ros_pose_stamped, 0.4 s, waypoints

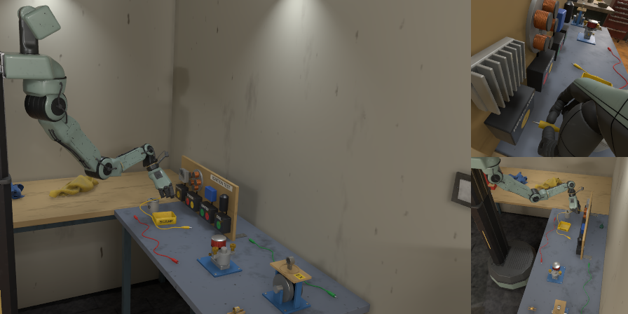R 700 250 53, 40 14 -91, -5 -98 -17, 0, tips 23 42 129, 25 66 131, 8 54 76, -13 51 68. Base. Camera -208 -1762 830, 52 82 -24, 85 -52 7
pose: {position: {x: 0.7003, y: 0.2496, z: 0.0531}, orientation: {x: -0.976, y: 0.039, z: -0.200, w: 0.079}}
gripper: {position: 0.0000}
thumb: {thumb_x: 0.0233, thumb_y: 0.0418, thumb_z: 0.1288}
index: {index_x: 0.0255, index_y: 0.0661, index_z: 0.1309}
middle: {middle_x: 0.0084, middle_y: 0.0539, middle_z: 0.0759}
ring: {ring_x: -0.0133, ring_y: 0.0514, ring_z: 0.0677}
base: {forward: 0.0000, left: 0.0000, turn_left: 0.000}

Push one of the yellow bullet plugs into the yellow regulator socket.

pose: {position: {x: 0.7024, y: 0.2496, z: 0.0526}, orientation: {x: -0.974, y: 0.048, z: -0.204, w: 0.082}}
thumb: {thumb_x: 0.0249, thumb_y: 0.0470, thumb_z: 0.1268}
index: {index_x: 0.0252, index_y: 0.0620, index_z: 0.1280}
middle: {middle_x: 0.0084, middle_y: 0.0539, middle_z: 0.0760}
ring: {ring_x: -0.0133, ring_y: 0.0515, ring_z: 0.0677}
base: {forward: -0.0003, left: 0.0000, turn_left: 0.000}
